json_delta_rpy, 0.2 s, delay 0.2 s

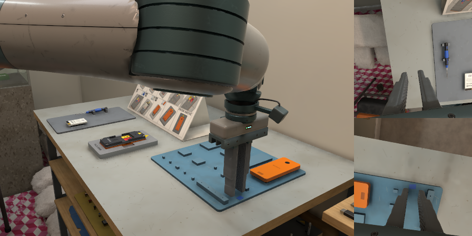R 408 -624 27, 0 0 -100, -91 42 0, 22. L 733 172 158, 0 -1 -100, -41 -91 1, 23. Base. Camera -183 -811 402, 82 47 -33, 50 -87 0

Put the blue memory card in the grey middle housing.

{"right": {"position": {"x": 0.6, "y": -0.3, "z": 0.0}, "rotation": {"roll": -0.2, "pitch": 0.0, "yaw": -19.2}}}
